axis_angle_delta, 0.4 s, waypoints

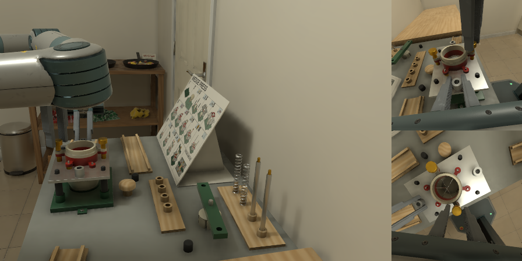R 400 1 960, 0 0 -100, -61 -79 0, 35. L 461 95 916, -1 -83 -56, -100 1 -1, 24. Base. Camera 536 -932 1326, 25 90 -35, 97 -25 4

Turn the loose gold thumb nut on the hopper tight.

right position: 0.0 0.0 -0.1; rotation: -0.01 -0.01 1.00 56.6
left position: -0.1 0.0 -0.3; rotation: 0.73 -0.28 -0.62 0.4; gripper: 1.4
base: 0.0 0.0 0.0
